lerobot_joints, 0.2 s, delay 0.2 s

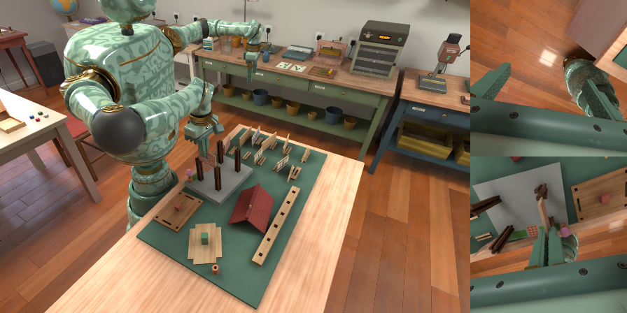R joints 110 43 -105 130 123 -95 135, 352 -151 175, 0 0 -100, -34 -94 0, 3. L joints 48 87 -37 108 129 -117 59, 378 481 193, 0 0 -100, 0 -100 0, 110. Torso joints 354. Base. Camera 619 -767 710, -19 74 -64, 97 26 1
{"right_j1.pos": 109.5, "right_j2.pos": 42.5, "right_j3.pos": -104.7, "right_j4.pos": 130.2, "right_j5.pos": 122.6, "right_j6.pos": -95.2, "right_j7.pos": 134.9, "right_grip.pos": 3, "left_j1.pos": 48.0, "left_j2.pos": 87.1, "left_j3.pos": -37.0, "left_j4.pos": 108.4, "left_j5.pos": 128.7, "left_j6.pos": -117.0, "left_j7.pos": 59.4, "left_grip.pos": 100, "t1.pos": 354.4, "forward.pos": 0.0, "left.pos": 0.0, "turn_left.pos": 0.0}

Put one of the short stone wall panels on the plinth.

{"right_j1.pos": 108.2, "right_j2.pos": 42.5, "right_j3.pos": -105.2, "right_j4.pos": 130.0, "right_j5.pos": 120.9, "right_j6.pos": -94.6, "right_j7.pos": 134.7, "right_grip.pos": 0, "left_j1.pos": 48.2, "left_j2.pos": 85.8, "left_j3.pos": -36.9, "left_j4.pos": 109.3, "left_j5.pos": 128.4, "left_j6.pos": -118.0, "left_j7.pos": 58.7, "left_grip.pos": 100, "t1.pos": 354.4, "forward.pos": 0.1, "left.pos": 0.0, "turn_left.pos": 0.0}
